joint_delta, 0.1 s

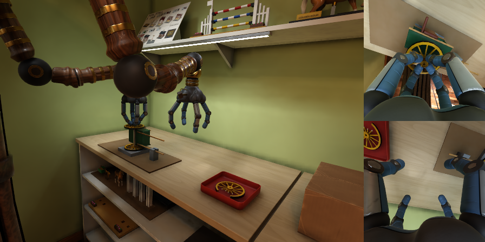R joints 81 19 -77 104 19 -107 -39, 555 -388 996, 0 0 -100, 75 66 0, 131, tips 0 -75 179, 76 1 179, 0 76 179, -75 0 179. L joints -36 17 6 86 -2 -102 169, 581 -58 963, 0 0 -100, 76 -65 0, 16, tips 0 18 179, 18 0 178, -1 -18 178, -18 0 178. Torso joints 640. Base. Camera -271 -699 1185, 90 38 -19, 40 -92 5

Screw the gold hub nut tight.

R500500500500500500500501t500500500i500500500m500501500r500500500 L512499485502504498403485t500491495i489501494m501511494r509500495 B500500500
